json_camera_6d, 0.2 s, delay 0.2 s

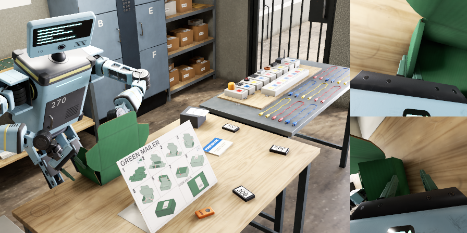R -424 244 1700, 62 70 34, -61 71 -36, 59. L -214 189 1920, 34 93 14, -68 35 -65, 10. Base. Camera 1021, -5 -90 -44
{"right": {"position": [-0.424, 0.244, 1.700], "rotation": [0.494, -0.018, -0.869, -0.607, 0.709, -0.359], "gripper": 0.059}, "left": {"position": [-0.214, 0.189, 1.920], "rotation": [0.653, -0.128, -0.747, -0.676, 0.347, -0.650], "gripper": 0.010}, "base": [0.000, 0.000, 0.000]}

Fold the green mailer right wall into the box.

{"right": {"position": [-0.397, 0.230, 1.717], "rotation": [0.478, -0.010, -0.879, -0.597, 0.730, -0.333], "gripper": 0.054}, "left": {"position": [-0.213, 0.196, 1.923], "rotation": [0.637, -0.163, -0.754, -0.678, 0.348, -0.648], "gripper": 0.008}, "base": [0.000, 0.000, 0.000]}
